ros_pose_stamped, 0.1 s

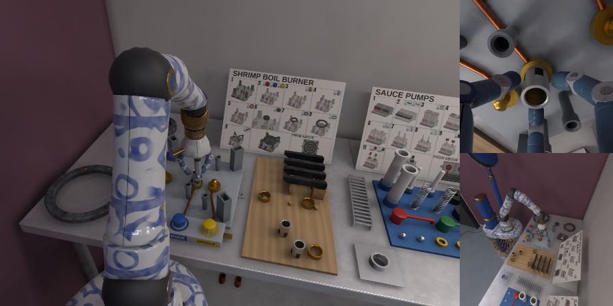R 500 26 67, 0 0 -100, 91 40 0, 38, tips 0 -27 146, 23 14 146, -23 13 146. Base. Camera -159 -168 701, 77 11 -62, 18 -98 6
pose: {position: {x: 0.5000, y: 0.0263, z: 0.0674}, orientation: {x: 0.546, y: 0.838, z: 0.000, w: 0.002}}
gripper: {position: 0.0379}
thumb: {thumb_x: 0.0000, thumb_y: -0.0272, thumb_z: 0.1460}
index: {index_x: 0.0229, index_y: 0.0137, index_z: 0.1464}
middle: {middle_x: -0.0234, middle_y: 0.0135, middle_z: 0.1462}
base: {forward: 0.0000, left: 0.0000, turn_left: 0.000}

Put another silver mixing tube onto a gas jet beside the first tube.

pose: {position: {x: 0.4996, y: 0.0258, z: 0.0742}, orientation: {x: 0.546, y: 0.838, z: 0.000, w: 0.002}}
gripper: {position: 0.0386}
thumb: {thumb_x: 0.0000, thumb_y: -0.0273, thumb_z: 0.1460}
index: {index_x: 0.0232, index_y: 0.0140, index_z: 0.1463}
middle: {middle_x: -0.0236, middle_y: 0.0134, middle_z: 0.1462}
base: {forward: 0.0001, left: 0.0002, turn_left: 0.000}
